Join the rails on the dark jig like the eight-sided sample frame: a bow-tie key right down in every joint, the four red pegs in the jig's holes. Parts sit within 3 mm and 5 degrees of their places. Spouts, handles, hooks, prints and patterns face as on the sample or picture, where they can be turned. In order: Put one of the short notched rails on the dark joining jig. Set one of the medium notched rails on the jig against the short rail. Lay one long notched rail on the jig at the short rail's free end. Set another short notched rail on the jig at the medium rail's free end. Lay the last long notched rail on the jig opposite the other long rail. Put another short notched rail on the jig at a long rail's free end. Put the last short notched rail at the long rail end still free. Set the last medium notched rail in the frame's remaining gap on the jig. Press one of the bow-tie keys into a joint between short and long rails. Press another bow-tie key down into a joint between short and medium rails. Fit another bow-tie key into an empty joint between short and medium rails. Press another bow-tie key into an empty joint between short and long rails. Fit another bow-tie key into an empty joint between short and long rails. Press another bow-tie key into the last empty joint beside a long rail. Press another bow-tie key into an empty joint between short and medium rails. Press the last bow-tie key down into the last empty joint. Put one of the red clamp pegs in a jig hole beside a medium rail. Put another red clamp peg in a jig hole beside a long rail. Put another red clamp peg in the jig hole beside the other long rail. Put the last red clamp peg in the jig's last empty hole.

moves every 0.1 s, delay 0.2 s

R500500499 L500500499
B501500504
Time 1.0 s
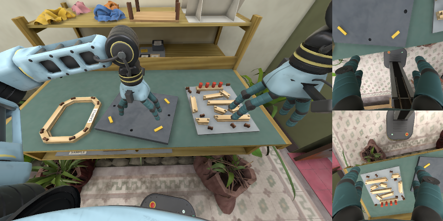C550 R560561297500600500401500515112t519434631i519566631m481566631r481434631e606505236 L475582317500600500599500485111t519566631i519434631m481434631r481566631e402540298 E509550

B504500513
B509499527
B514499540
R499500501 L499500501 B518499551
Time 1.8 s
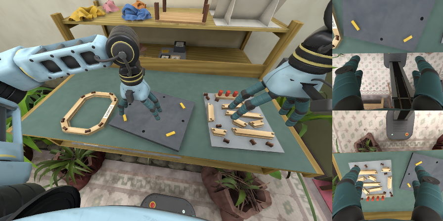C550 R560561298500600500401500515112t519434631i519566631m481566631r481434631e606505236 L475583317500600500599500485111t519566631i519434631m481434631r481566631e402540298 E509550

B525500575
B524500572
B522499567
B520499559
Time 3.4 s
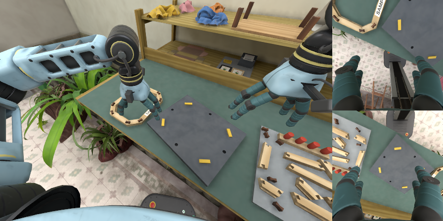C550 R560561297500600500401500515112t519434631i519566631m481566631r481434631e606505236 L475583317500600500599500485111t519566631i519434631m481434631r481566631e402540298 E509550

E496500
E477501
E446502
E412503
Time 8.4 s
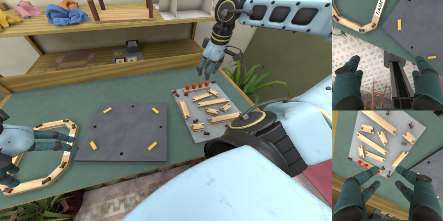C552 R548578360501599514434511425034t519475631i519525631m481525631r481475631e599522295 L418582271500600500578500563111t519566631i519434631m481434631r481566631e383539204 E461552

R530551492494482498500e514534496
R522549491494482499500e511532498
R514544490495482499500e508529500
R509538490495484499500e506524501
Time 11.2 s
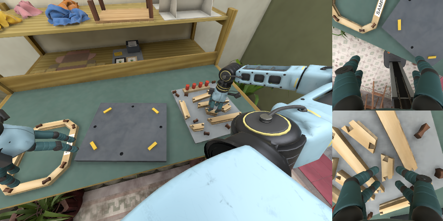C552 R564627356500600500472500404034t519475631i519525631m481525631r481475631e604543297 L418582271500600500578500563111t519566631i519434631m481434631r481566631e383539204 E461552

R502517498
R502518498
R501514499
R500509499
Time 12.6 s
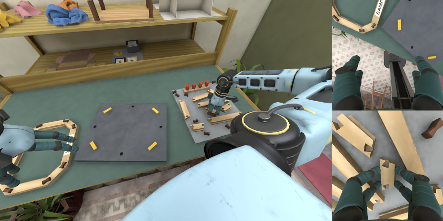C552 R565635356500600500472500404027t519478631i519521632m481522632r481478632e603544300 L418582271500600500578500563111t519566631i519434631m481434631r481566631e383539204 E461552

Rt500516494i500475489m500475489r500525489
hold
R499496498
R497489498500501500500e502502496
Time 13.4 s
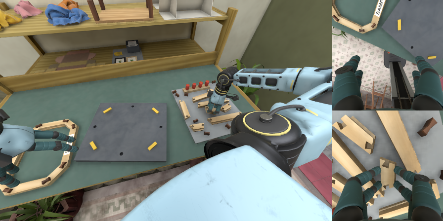C552 R562628355500600500470500405024t519480630i519520631m481520631r481480631e604544298 L418582271500600500578500563111t519566631i519434631m481434631r481566631e383539204 E461552

R453473496500508500500
R451486496500508500500
R450495496500508500500
R450498496500508500500
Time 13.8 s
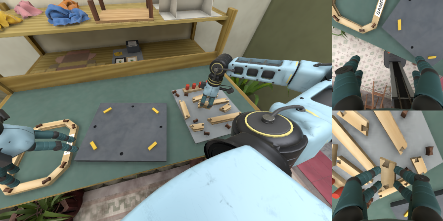C552 R547617355500600501462501408024t519480630i519520631m481520631r481480631e602546303 L418582271500600500578500563111t519566631i519434631m481434631r481566631e383539205 E461552

R450499496500508500500
R450499496500508501500
R450500497500508501500
R451500497500508501500
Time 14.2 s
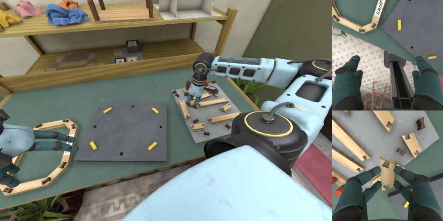C552 R530617354501600500453501412024t519480630i519520631m481520631r481480631e594551314 L418582271500600500578500563111t519566631i519434631m481434631r481566631e383539204 E461552

R451500496500508501500
R451499496500508500500
R450499496500508500500
R450499496500508500500e460512525
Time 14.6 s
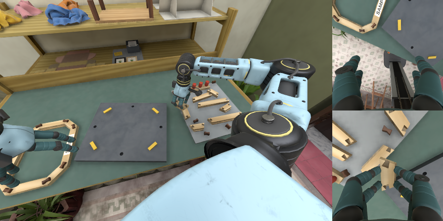C552 R513617353501600500445500417024t519480630i519520631m481520631r481480631e584556325 L418582271500600500578500563111t519566631i519434631m481434631r481566631e383539204 E461552

R451499496501508501500e459509522
R451499496501508501500e457507520
R452501496501508501500
R453503496500508501500
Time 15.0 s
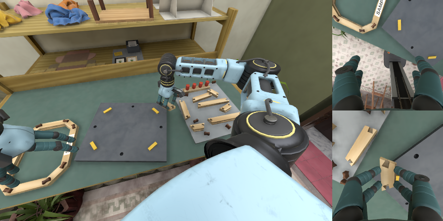C552 R496617352501600500437501422024t519480630i519520631m481520631r481480631e570560333 L418582271500600500578500563111t519566631i519434631m481434631r481566631e383539204 E461552

R459509497500507501500
R468517497501505500500
R478519498501503500500
R488515498501502501500
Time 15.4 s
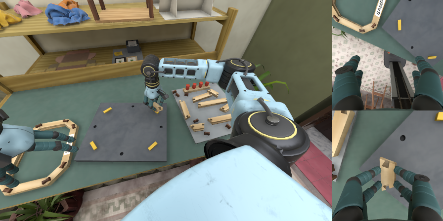C552 R481620351501600500431500428024t519480630i519520631m481520631r481480631e556563337 L418582271500600500578500563111t519566631i519434631m481434631r481566631e383539204 E461552

R495509499
hold
hold
hold
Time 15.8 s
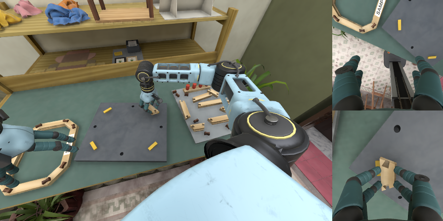C552 R478624351500600501429501429024t519480630i519520631m481520631r481480631e553565337 L418582271500600500578500563111t519566631i519434631m481434631r481566631e383539204 E461552

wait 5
R502506500
R502512501499501500500
R502516501
R501515500
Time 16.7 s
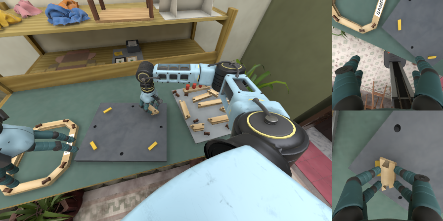C552 R478625351500600501429500429024t519480630i519520631m481520631r481480631e553565337 L418582271500600500578500563111t519566631i519434631m481434631r481566631e383539204 E461552

R501512500
R501508500
R501504500
R501502500
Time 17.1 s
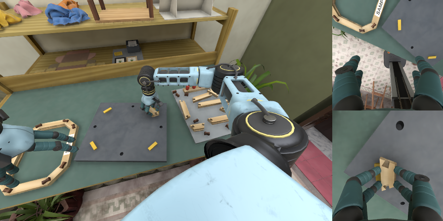C552 R478630351500600500429500430024t519480630i519520631m481520631r481480631e553567336 L418582271500600500578500563111t519566631i519434631m481434631r481566631e383539204 E461552

hold
hold
hold
Rt500507498i500487496m500487496r500512496
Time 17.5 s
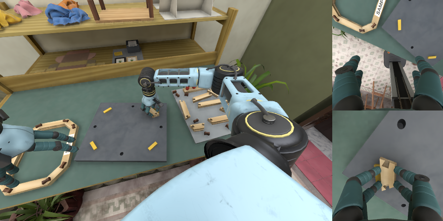C552 R479631352500600500429500430025t519479630i519520631m481520631r481480631e553567336 L418582271500600500578500563111t519566631i519434631m481434631r481566631e383539204 E461552

Rt500501500i500501500m500501500r500501500
Rt500498500i500502500m500502500r500498500
Rt500497500i500503500m500503500r500497500
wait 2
Rt500499500i500501500m500501500r500498500
Ri500501500m500501500
R501498499t500499500i500501500m500501500
Ri500501500m500501500
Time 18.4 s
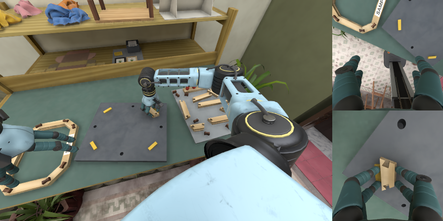C552 R479631352500600500429500430032t519476631i519524631m481524631r481475631e553567336 L418582271500600500578500563111t519566631i519434631m481434631r481566631e383539204 E461552

Ri500501500
hold
R500500499
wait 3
R501492499
R502483500500499500500
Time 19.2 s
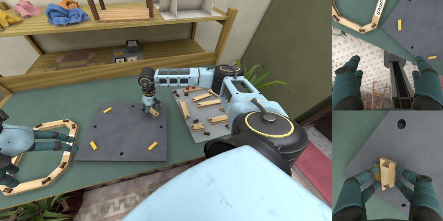C552 R479631352500600500429500430034t519475631i519525631m481525631r481475631e553567336 L418582271500600500578500563111t519566631i519434631m481434631r481566631e383539204 E461552

R509471503500496500500
R518464506500492500500
R531470511500486500500
R541481516500482500500
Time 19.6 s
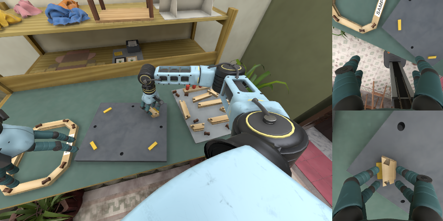C552 R480625352500600500431500428034t519475631i519525631m481525631r481475631e556564336 L418582271500600500578500563111t519566631i519434631m481434631r481566631e383539204 E461552

R548492519500479500500
R551497520500478499500
R551499521500477499500
R551500520500477499500
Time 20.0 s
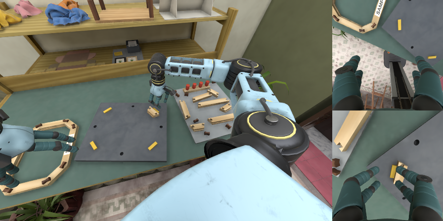C552 R494619358499600500447500415034t519475631i519525631m481525631r481475631e568561333 L418582271500600500578500563111t519566631i519434631m481434631r481566631e383539204 E461552

R551499520500477500500
R551499520501477500500
R551499520501477500500
R551500520501477499500
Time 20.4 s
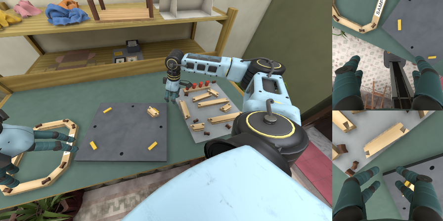C552 R511619366500600500473499404034t519475631i519525631m481525631r481475631e580558328 L418582271500600500578500563111t519566631i519434631m481434631r481566631e383539204 E461552

R551499520500477499500
R551499520500477499500
R550499520500477500500
R550500520501477500500
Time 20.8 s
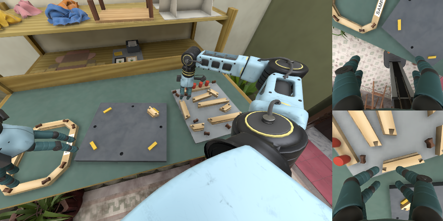C552 R529619373500600500500500400034t519475631i519525631m481525631r481475631e587555322 L418582271500600500578500563111t519566631i519434631m481434631r481566631e383539204 E461552

R548503519501478500500
R546509518501479499500
R538517515501483499500
R529522511501487499500
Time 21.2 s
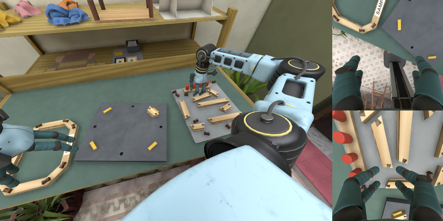C552 R546619381499600500526500404034t519475631i519525631m481525631r481475631e590553319 L418581271500600500578500563111t519566631i519434631m481434631r481566631e383539204 E461552

R518520506501491499500
R509513502
R504506500500498500500
hold
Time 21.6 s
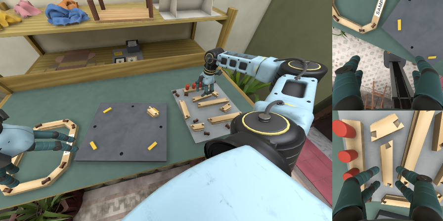C552 R555626385500600500541500409034t519475631i519525631m481525631r481475631e590554319 L418581271500600500578500563111t519566631i519434631m481434631r481566631e383539204 E461552

hold
hold
hold
hold
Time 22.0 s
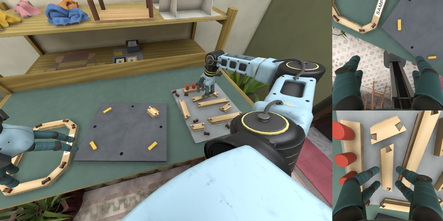C552 R556628385500600500542500409034t519475631i519525631m481525631r481475631e590554319 L418582271500600500578500563111t519566631i519434631m481434631r481566631e383539204 E461552

R499499498
R498498498
hold
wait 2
R500505499
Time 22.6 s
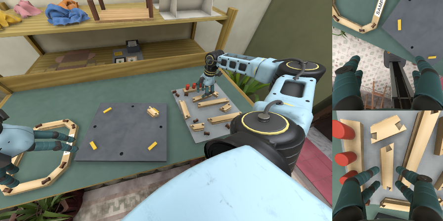C552 R556627385500600500541500409034t519475631i519525631m481525631r481475631e590554319 L418582271500600500578500563111t519566631i519434631m481434631r481566631e383539204 E461552

R500512499
R500517499
R500517498
R500514498
R500509498
